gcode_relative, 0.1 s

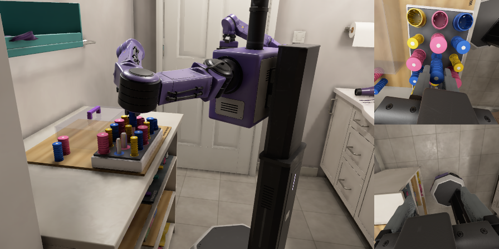R 353 -372 1062, 0 0 -100, -83 -55 0, 94. L 353 322 955, 0 0 -100, -93 -37 0, 28. Camera -366 990 1266, 54 -77 -34, -81 -59 4

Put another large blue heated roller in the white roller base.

T2 G91 G1 X0.0 Y0.1 Z-8.8 A0.0 B0.0 C0.0 S19.8
